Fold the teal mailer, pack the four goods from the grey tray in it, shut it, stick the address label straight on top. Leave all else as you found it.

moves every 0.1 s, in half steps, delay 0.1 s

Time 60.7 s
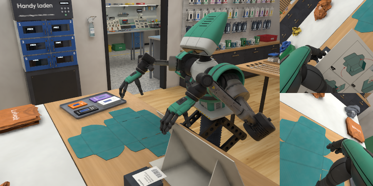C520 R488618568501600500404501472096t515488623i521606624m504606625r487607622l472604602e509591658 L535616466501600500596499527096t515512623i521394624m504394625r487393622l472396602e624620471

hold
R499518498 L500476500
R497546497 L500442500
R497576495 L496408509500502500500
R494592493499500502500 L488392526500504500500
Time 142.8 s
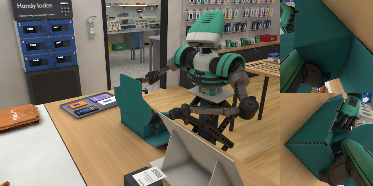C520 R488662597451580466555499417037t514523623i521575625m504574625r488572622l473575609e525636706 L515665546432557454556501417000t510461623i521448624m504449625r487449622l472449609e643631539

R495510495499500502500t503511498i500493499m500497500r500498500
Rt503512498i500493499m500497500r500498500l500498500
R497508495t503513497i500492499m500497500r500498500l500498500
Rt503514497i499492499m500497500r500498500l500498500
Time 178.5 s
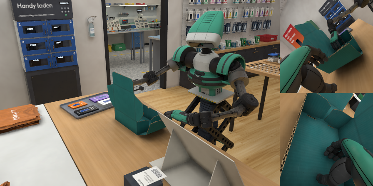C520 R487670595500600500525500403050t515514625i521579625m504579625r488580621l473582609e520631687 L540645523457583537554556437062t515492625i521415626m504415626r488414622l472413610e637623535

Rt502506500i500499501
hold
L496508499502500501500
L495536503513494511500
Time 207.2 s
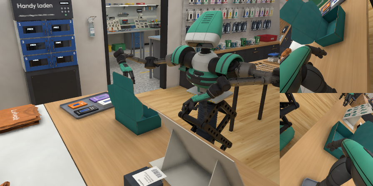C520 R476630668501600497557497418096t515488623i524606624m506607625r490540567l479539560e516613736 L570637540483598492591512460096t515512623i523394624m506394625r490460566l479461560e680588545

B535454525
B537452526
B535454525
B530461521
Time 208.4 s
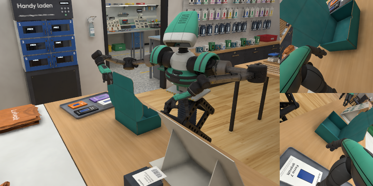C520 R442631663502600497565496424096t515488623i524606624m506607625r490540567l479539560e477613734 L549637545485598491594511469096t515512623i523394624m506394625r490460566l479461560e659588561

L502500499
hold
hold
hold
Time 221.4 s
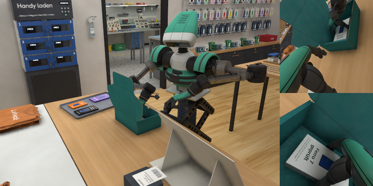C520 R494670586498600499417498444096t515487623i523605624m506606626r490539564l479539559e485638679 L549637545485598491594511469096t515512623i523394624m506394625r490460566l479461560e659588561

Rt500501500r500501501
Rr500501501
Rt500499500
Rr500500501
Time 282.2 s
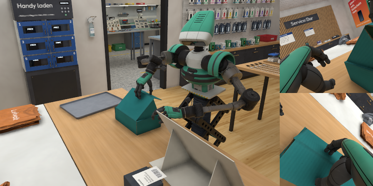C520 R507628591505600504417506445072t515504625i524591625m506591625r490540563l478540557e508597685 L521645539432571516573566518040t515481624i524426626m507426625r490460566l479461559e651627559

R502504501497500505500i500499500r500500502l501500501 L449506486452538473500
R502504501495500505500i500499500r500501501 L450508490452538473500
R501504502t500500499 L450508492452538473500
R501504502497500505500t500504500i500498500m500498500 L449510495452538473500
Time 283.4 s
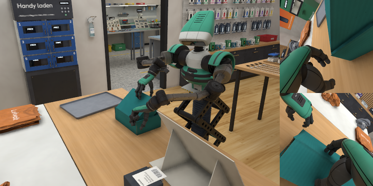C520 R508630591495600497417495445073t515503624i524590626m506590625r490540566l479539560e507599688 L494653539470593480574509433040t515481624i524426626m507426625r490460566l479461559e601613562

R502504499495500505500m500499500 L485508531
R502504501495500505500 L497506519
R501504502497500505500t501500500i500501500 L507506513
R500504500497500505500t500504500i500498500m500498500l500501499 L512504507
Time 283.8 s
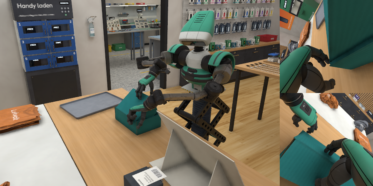C520 R508631591492600495417490445071t515504625i524590626m506589625r490540566l479539560e506600688 L491654545470593479574509433040t515481624i524426626m507426625r490460566l479461559e600615563

R500506500496500507500t500507500i500497500m500497500r500500498l500501498 L512502507
R500508500491500513500m500497500r500500497
R498510501486500518500t501507500i500497500m500496500l501500498
R498510499483500523500t501507500i500497500
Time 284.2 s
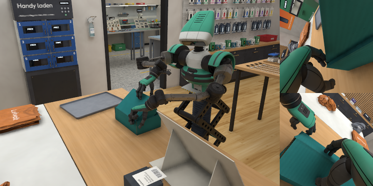C520 R508632591485598490418482445066t515506625i524587626m506587625r490540564l478540558e506601690 L493655546469593479574509433040t515481624i523425626m507426625r490460566l479461559e603616562

R498510499484500525500t500507500i500497500m500497500e497504511
R497512497482500527500t500507500i500496500m500496500e496504509
R497514497481500530500t500507500
R498518499481500530500t501506500 Li501501499
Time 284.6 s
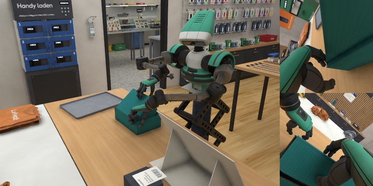C520 R507633591471594481422465448059t515510625i524584626m506583625r490540563l479539557e505602692 L493655546469593479574509433040t515481624i523425626m507426625r490460566l479461559e603616562

R500518500480500528500
R502520501483500523500
R505522505488500518500 Li501501500
R505524505489500515500
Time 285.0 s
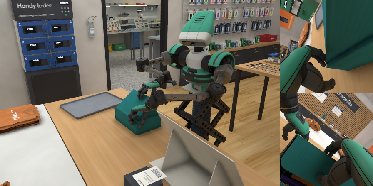C520 R506636590454584470431445453053t514513624i524582626m506581625r490540563l479539557e505605693 L493655546470593479574509433040t515481624i523426625m507426625r490460566l479461559e603616562

R503518503492500510500t501506500i500496500m500496500r500501500
hold
Ri500496499m500496499
R500500500 L500500500500500500500
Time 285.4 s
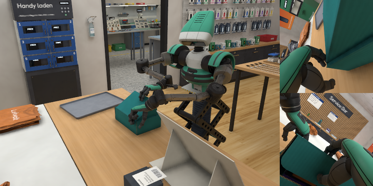C520 R507639591449579466435439456049t514515625i524579626m506579625r490541563l479539557e506608693 L493655546470593479574509434040t515481624i524426625m507426625r490460566l479461559e603616562

Ri500499500 Li501500501
Rt501507499i500497500m500496500r500500499
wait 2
R498508499499500502500 L498502501500502500500
R498516499495500505500t501505500m500497500 L497504503
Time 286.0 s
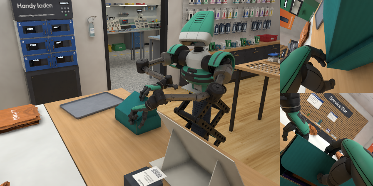C520 R507639591449579466435438456048t514516624i524578625m506578625r490541562l479539557e506608693 L493655546470593479574510434040t515481624i524425626m507426625r490460566l479461559e603616562

R500524500494500508500t500502500i500499500m500499500 Li500502499
R502526501492500510500t500499500i500501500m500501500
R502520499 L500504500
Li501499500
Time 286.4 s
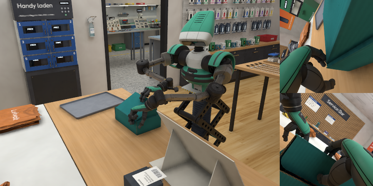C520 R508642592445575463438433458049t514514624i524578625m506578625r490541562l479539557e506610693 L493655546469593480574510433039t515481624i523427625m507426625r490460566l479461559e603616562

hold
Rt501502500r500500501
Rt501503500 Li501498500
R498502501506500490500t501502500i500501500m500501500 Li501498501
R499504502516502475500t501503500 Li501498501
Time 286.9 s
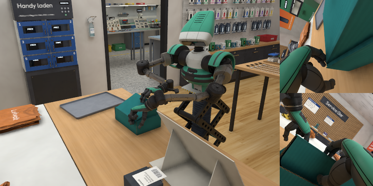C520 R508643592444574463439433459051t514513624i524579625m506579625r491541562l479539557e507611693 L493655546469593480574510433039t515481624i524427625m507426625r490460566l479461559e603616562

R501502504529502459500t501499500i500504500m500504500e496484501
R503502505536502447500 Li501499500
R506502507537500445500t501498500i500505500m500505500r500500501l500500501 L496502499i501499500
R506508507534500448500r500500502e500488492 L489498497498502501500
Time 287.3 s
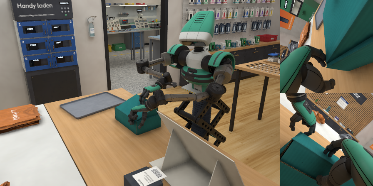C520 R510644593468592479423462449057t515512624i524583625m507584625r491541562l479539557e506608693 L493655546469593480574510433040t515481624i524425626m507426625r490460566l479461559e603616562

R505512505530500455500t500498500i499503500l500500502e503490487 L489488490
R502516501525500462500i499500500m499499500r500500502 L497472482
R502518501518500473500i500498500m499497500 L508462475500502500500i499501499
R502522501m499496500 L513460472
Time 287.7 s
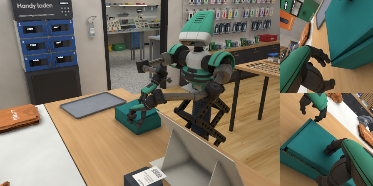C520 R512647595498600499416498445062t515510624i523586625m506588625r491541565l479539559e507607690 L492651543469593480573510432040t515481624i524425625m507426625r490460566l479461559e600613563

R505520503m499495500r499499501 L513460472500500500500i499501500
R502518501 L512462474
R501512502m500496500r500500501 L509470479
hold
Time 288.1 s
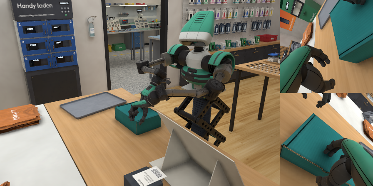C520 R512650595499600500416500445060t515510624i524584625m506585625r490540566l479539559e507609690 L494644538469593480573510432040t515481624i523426625m507426625r490460566l479461559e601610562

Rm501497501
L500500500
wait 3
L499500498
hold
hold
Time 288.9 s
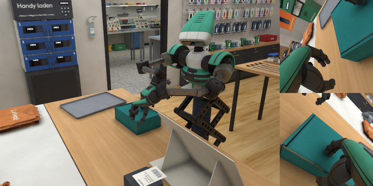C520 R512650595499600500416499445060t515510624i524584625m506584625r490540566l479539559e507609690 L495644537469593480573509432040t515481624i523426625m507426625r490460566l479461559e600609562

hold
R502492499 L506492500
R502476499m500498501 L513484503
R502456499m500499500 L520476507
R502448499m500502499 L524474512
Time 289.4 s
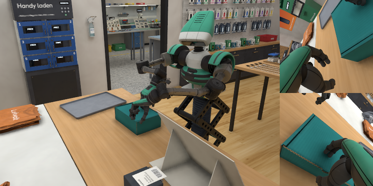C520 R512647595500600500416500445059t515510624i524584625m507582626r490540566l479539559e507607690 L496642537469593479573509432040t515481624i523426625m507426625r490460566l479461559e603609560

R502462501 L519480510
hold
R498498501 L500500500
hold
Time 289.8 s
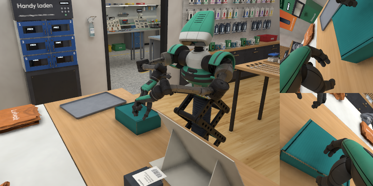C520 R513641595500600500416500445060t515510624i524584625m507584625r490540566l479539559e507605689 L499639539469593479573509432040t515481624i523426625m507426625r490460566l479461559e606609559

hold
Rt500499500i499501500m500499500
Rt500495501i498506501m499489497
Rt500487501i495514501m498468479
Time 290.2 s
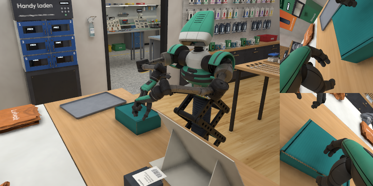C520 R512641595500600500416500445060t515510624i524584625m507584625r490540566l479539559e507605689 L499639539469593480573510432040t515481624i523426625m507426625r490460566l479461559e606609559

Rt500482499i494517499m499463461
Rt501484498i494513498m501476458
Rt500491498i496507498m501491473
Rm501499490
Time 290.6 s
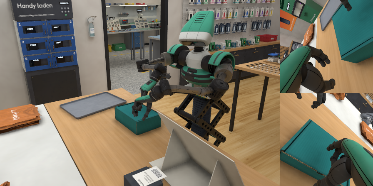C520 R512641595500600500416500445070t515489624i516604624m506545581r490540566l479539559e507605689 L499639539469593480573510432040t515481624i523426625m507426625r490460566l479461559e606609559

Rm500499496
Rm500500498
R491494504497494503500t500505501i500495501 L506496507501500498500t500496500i500505500m500505500
R471486510494486510500t500511502i500489502e486488535 L514492515505500495500
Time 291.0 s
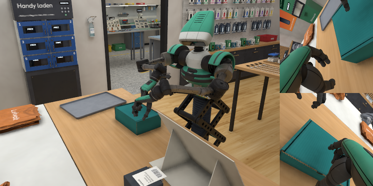C520 R512641595499600499417499444070t515489623i515604624m506544575r490540566l479539559e506605690 L499639539469593480573509432038t515480624i523427626m507427625r490460566l479461559e606609559

R453476516490478517500t500512501i500488501 L525486526508500490500t500496500
R437472521485472522500t500512500i500487500 L531482533509500487500t500494499i500503499m500502499r500500499
R429474523483466523500t500510500i500488500 L536480536509500485500t500499500i501500500m499500500r500499500
R424484524482466525500t500511500i500488500 L537482538511500485500t500498500i500502500m500502500r500500499
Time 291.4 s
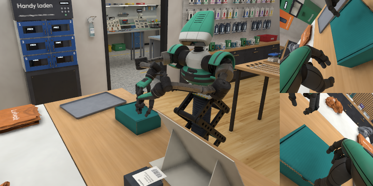C520 R500636598487599489430483431046t515505625i515587625m506544574r490540566l479539559e503604703 L505636545477596485574507433028t515474624i524432625m506431625r490460566l479461559e610608557

R423490522482466525500t500512500i500488500 L537482538511502485500t500492498i499504499m500505499r500500497l500500498
R421498521482466525500t500510500i500488500 L535482538511502487500t500501500i500499500m500499500r500500501l500501500
R420502519483466523500t500509500i500488500 L537480538511500487500t500503501r500500501
R420508519483466523500t500509500i500495500 L537482538512500484500l500500501
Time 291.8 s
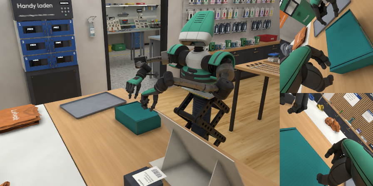C520 R486635601476594475450466421027t515516625i515574625m506544574r490540566l479539559e502605716 L512633552485598491574505433024t515472623i523433625m506433625r490460565l479461559e613607556

R420510519482466525500t500505500i500498500e507500558 L536482536512500484500
R420512519482466525500t501508498i501489498m500500499r500500499 L534482537511500485500
R422512518483468523500t500501500i500498500m501500500r499500500 L531482533509500487500
R429514514485468521500t500504499i500497499m501500500 L523488523506502490500
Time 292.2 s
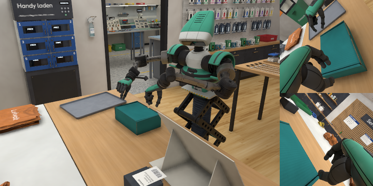C520 R469637604468585458476450417014t516525624i516564625m506544574r490540566l479539559e503605727 L519629560495600498574503433030t515476624i524431625m506431625r490460566l479461559e616606554

R438512510484470519500t500514497i501489497m500500498r500500498l500500498 L514492515505502495500
R453510504487478514500t500501500i500499500m499500500r501500500l500500501 L506496507503500497500
R457502509491486513500t500506499i500495499m499500499r500500499l500500499
R464500512492490510500t500493502i499509502m500500501r500500501l500500501
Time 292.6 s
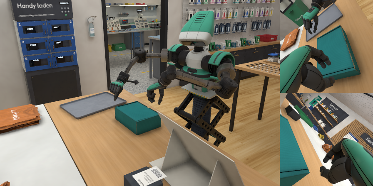C520 R457639605467576444499440420006t515531623i516560624m506544573r490540565l479539559e502590726 L522628562498600501574502433030t515476624i524431625m506431625r490460566l479461559e617606554

R464502513494490510500m500500501
R469508508494488508500
R469506506494486510500
R470508506494486510500e496512476
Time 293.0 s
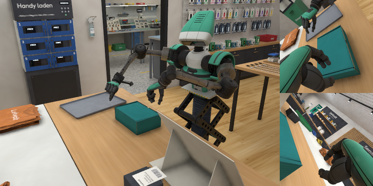C520 R450639608467571438509437423014t515527624i516567625m506544574r490540566l478539559e502585720 L522628563499600501574502433030t515476624i524431625m506431625r490460566l479461559e617606554

R481504505496490507500e496514486
R491504504e499510496
Re500502500
hold
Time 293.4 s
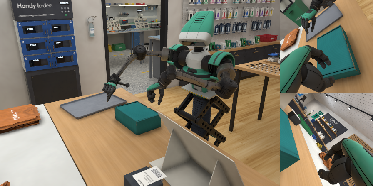C520 R447640608467569435515436425014t515526625i516567625m506544574r490540566l478539559e502587719 L522628562498600501574502433030t515476624i524431625m506431625r490460566l479461559e617606554

hold
hold
L500500500
R502498499
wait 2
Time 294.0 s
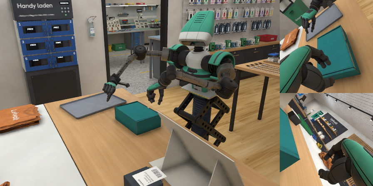C520 R447640608467569435514436425014t515526625i516567625m506544574r490540566l478539559e502587719 L522628562499600501574502433030t515476624i524431625m506431625r490460566l479461559e617606554

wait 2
B503504504
B508509510
B514516517
B519521524
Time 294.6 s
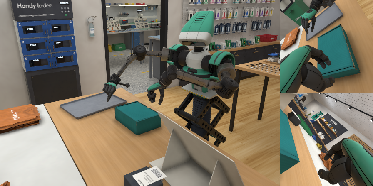C520 R448639605468568434515435425014t515526625i516567625m506544574r490540566l478539559e501587715 L523627560498600500575501434030t515476624i524431625m506431625r490460566l479461559e618606552

B524527530
B528531535
B531536539
B533539543
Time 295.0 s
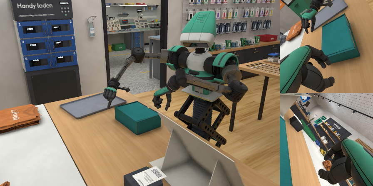C520 R453640573474569432522436427014t515526625i516567625m506544574r490540566l478539559e496587685 L532628536498600501581502441030t515476624i524431625m506431625r490460566l479461559e629606535

B535542546
B537544548
B538545548
B538544548
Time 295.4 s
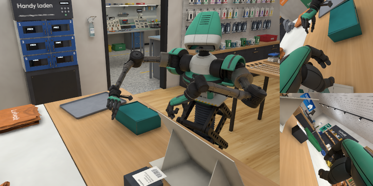C520 R464640537482569430530436430014t515526625i516567625m506544574r490540566l478539559e494587656 L547628508498600501587502450030t515476624i524431625m506431625r490460566l479461559e641606520

B536542547
B534540544
B532537540
B529534537
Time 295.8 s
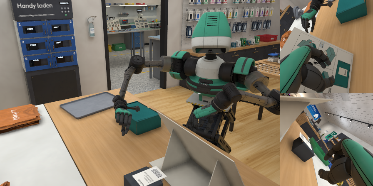C520 R482640495491569428539436434014t515526625i516567625m506544574r490540566l478539559e496587618 L567628478498600501593502462030t515476624i524431625m506431625r490460566l479461559e660606502

B525529532
B521523526
B516517519
B510512513
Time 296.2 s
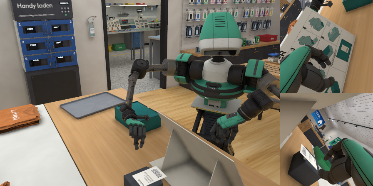C520 R499640466498569428546436438014t515526625i516567625m506544574r490540566l478539559e501587588 L586628457498600501596502471030t515476624i524431625m506431625r490460566l479461559e676606490

hold
hold
hold
hold
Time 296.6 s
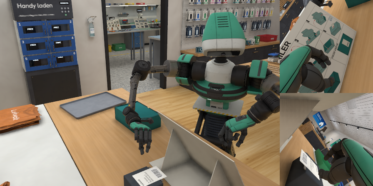C520 R502639462499569427546436439014t515526625i516567625m506544574r490540566l478539559e502587585 L589628454498600500596502473030t515476624i524431625m506431625r490460566l479461559e678606488

hold
hold
hold
hold
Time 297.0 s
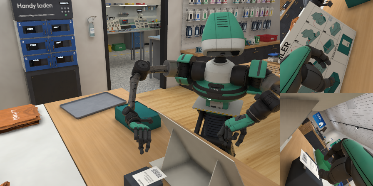C520 R502640462499569427546436439014t515526625i516567625m506544574r490540566l478539559e501587585 L589628454498600500596502473030t515476624i524431625m506431625r490460566l479461559e678606488

R505512505493502496500t500501500i500499500
R510526506483506492500
R513542509477510490500
R515542509472512489500
